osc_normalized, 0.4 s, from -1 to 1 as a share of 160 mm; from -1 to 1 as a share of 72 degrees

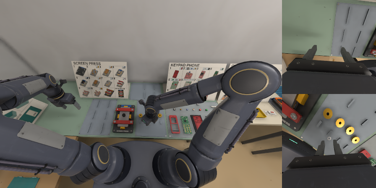R 293 -45 52, 0 0 -100, 73 -68 0, 28. L 336 455 141, -1 0 -100, 0 -100 0, 82. Base. Camera 47 4 665, 62 2 -79, 3 -100 0

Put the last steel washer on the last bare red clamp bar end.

[-0.001, -0.002, -0.033, -0.002, -0.007, 0.055, 0.49, 0.000, 0.000, 0.000, 0.000, 0.000, 0.000, -0.50, 0.000, 0.000, 0.000]
